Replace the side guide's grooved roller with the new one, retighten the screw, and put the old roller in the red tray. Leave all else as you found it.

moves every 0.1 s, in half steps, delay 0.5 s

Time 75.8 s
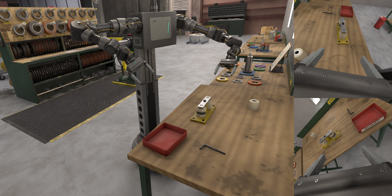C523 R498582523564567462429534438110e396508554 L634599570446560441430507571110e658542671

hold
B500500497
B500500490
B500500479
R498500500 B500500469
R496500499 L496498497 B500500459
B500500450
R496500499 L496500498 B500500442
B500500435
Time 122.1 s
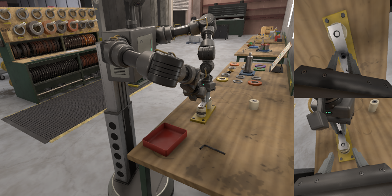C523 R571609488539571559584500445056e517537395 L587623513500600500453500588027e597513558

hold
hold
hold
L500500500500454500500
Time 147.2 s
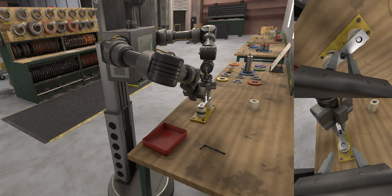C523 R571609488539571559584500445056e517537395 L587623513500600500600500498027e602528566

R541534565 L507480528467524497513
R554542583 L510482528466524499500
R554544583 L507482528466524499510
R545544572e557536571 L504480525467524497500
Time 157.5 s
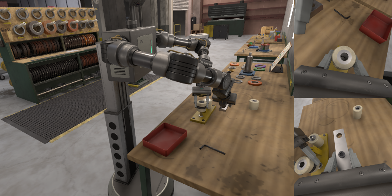C523 R608617483539571559584500446034e533541411 L578625497485571431403500522056e602552601

L412482424500528500500
L411490426500528500500
L409494427500528500500
L409502430500528500500
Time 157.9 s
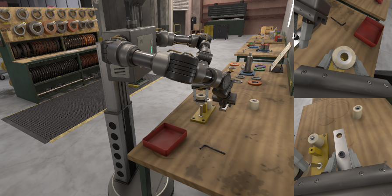C523 R608617484539571559584500446034e533541411 L573613493481571432404500527056e604543598

L411506429500528500500e470504394
L412514430499528501500e463506395
L412518430499528501500e455516396
L414526431499528499500e448524400
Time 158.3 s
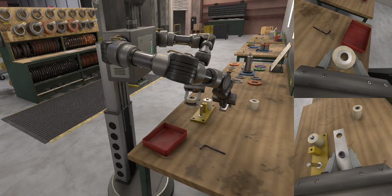C523 R608617483539571559584500446034e533541411 L556611478468571437411500545056e604542578

L417528434499526499500e442522403
L420534437500526500500
L425538439500524500500
L447546457500518500500
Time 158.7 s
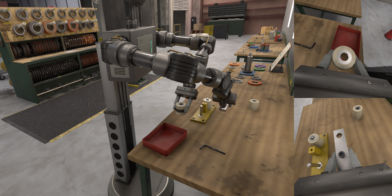C523 R608617483539571559584500446034e533541411 L538613463456571445422499562056e598543556

L472546477499508499500
L491532495
L499510501
hold
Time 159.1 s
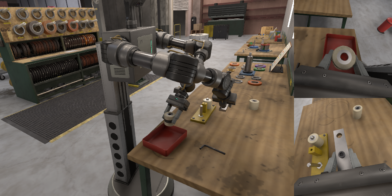C523 R608617483539571559584500446034e533541411 L523619451447571453433500574056e586548537

hold
hold
hold
hold
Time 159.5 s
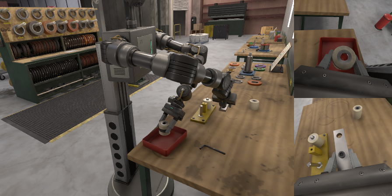C523 R608617483539571559584500446034e533541411 L515627445444571458440500580056e578553528

L500502503
L501522501
L503542500
L501550499
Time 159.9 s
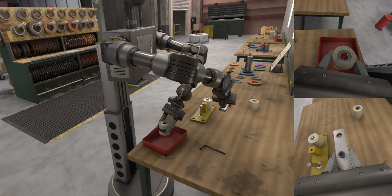C523 R608617483539571559584500446034e533541411 L516628445444571457439500580056e578553528

L500544500
L499532501
L497522503
hold
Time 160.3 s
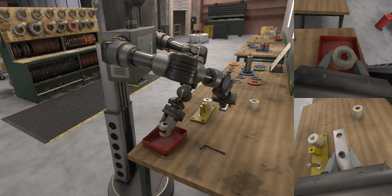C523 R608617483539571559584500446034e533541411 L516631445444571458440500580056e577554528

L499504501500500500516
hold
hold
hold
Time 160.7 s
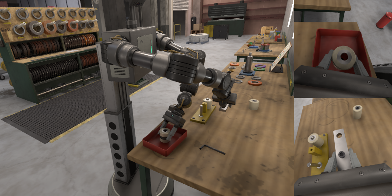C523 R608617483539571559584500446034e533541411 L516639445444571457440500580056e575560528

hold
hold
L516472515
L535446527
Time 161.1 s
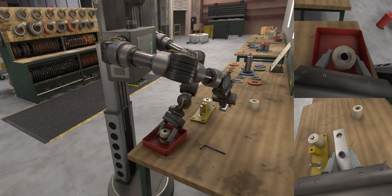C523 R608617483539571559584500446034e533541411 L516640445444571457439500580065e574561528

L547434535500498500500
L548438542500496500500
L556448552500486500500
L565458563500474500500
L575466572500464500500
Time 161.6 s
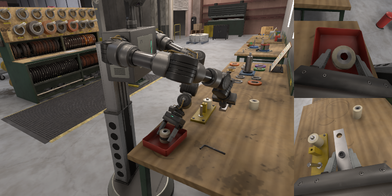C523 R608617483539571559584500446034e533541411 L517638446444571457440500580072e575560528

L578472578499460501500
L582476576499460501500
L585478576500458500500
L586480572500458500500e530482604
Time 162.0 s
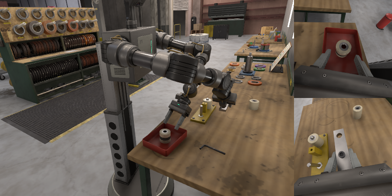C523 R608617483539571559584500446034e533541411 L527626454446571455436500577072e587551539

L588484570501458501500e522484602
L592486569500458500500e517484603
L592490566500460500500e510492599
L595492566500460500500e504492593
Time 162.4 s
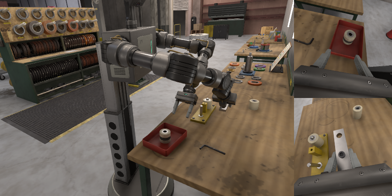C523 R608617483539571559584500446034e533541411 L543620469460571442418500557072e598549561

L597494563500458500500e499492586
L600494563500458500500
L600496560500458500500
L601500558501458499500
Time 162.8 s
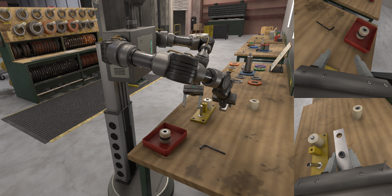C523 R608617483539571559584500446034e533541411 L561617483478571433405500531072e604546583

L606502557501458499500
L608504557500458500500
L608506554500458500500e492492541
L608508551500458500500
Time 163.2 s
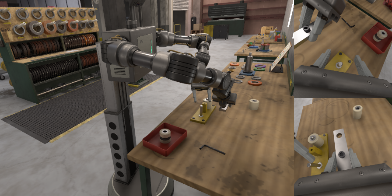C523 R608617483539571559584500446034e533541411 L581615496498571429400500502072e604545601

L612510549501458499500
L614514548501458499500
L614516548500458500500
L615518546499458499500
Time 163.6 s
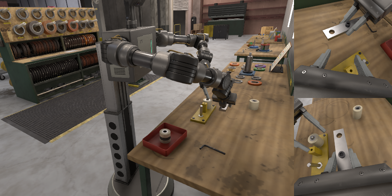C523 R608617483539571559584500446034e533541411 L603616508519571432404500473072e602544614

L615518544500458497500
L616520539501458499500e507506471
L610522534500462500500
L586526519500472500500
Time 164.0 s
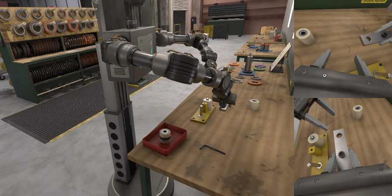C523 R608617483539571559584500446034e533541411 L625618518538571441416500446072e600544618

L557526503501484499500
L527516498501494499500
L507504498
hold
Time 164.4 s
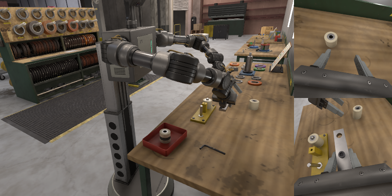C523 R608617483539571559584500446034e533541411 L649622527553571454435500424072e601546616

hold
hold
L499500499
L498500496
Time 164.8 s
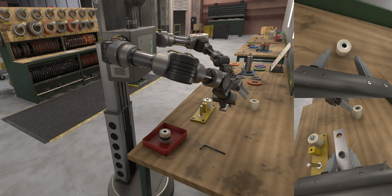C523 R608617483539571559584500446034e533541411 L662627529559571462446500416072e602549610

hold
hold
hold
L512516492
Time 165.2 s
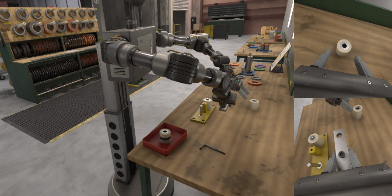C523 R608617483539571559584500446034e533541411 L662627529559571462446500416072e602549610

L528534482
L534546477
L534542477
L532538480
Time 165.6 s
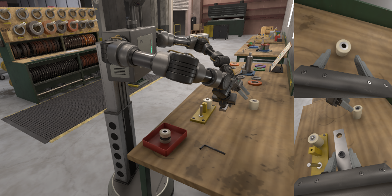C523 R608617483539571559584500446034e533541411 L662627528559571462445500416072e602549609

L528532482
L521524486
L514516491
L507508495
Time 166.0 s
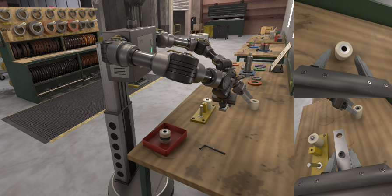C523 R608617483539571559584500446034e533541411 L667633525559571462445500416072e602553603

hold
hold
L497498500500500500460
L500498500500500500460
